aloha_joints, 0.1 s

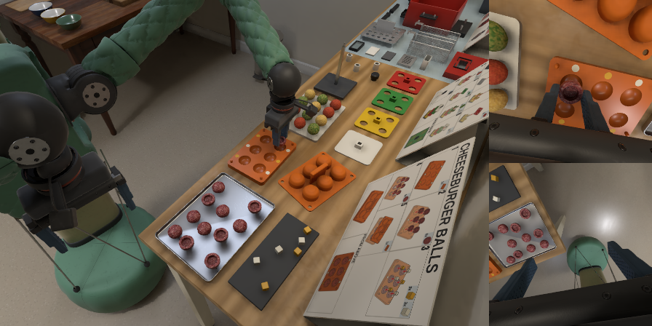R joints 116 22 -86 102 -64 98 -97, 637 77 1139, 0 0 -100, 0 -100 0, 110. L joints 10 114 -17 118 108 -74 31, 544 618 913, 0 0 -100, 20 -98 0, 35. Torso joints 489. Base. Camera 1010 108 1579, -52 41 -75, 65 76 -4
[0.176, 1.988, -0.296, 2.056, 1.890, -1.295, 0.548, 0.32, 2.026, 0.385, -1.503, 1.780, -1.109, 1.705, -1.700, 1.00, 0.489, 0.000, 0.000, 0.000]

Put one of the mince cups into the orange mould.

[0.170, 1.984, -0.297, 2.056, 1.883, -1.291, 0.550, 0.28, 2.026, 0.385, -1.503, 1.780, -1.109, 1.705, -1.700, 1.00, 0.489, 0.000, 0.000, 0.000]
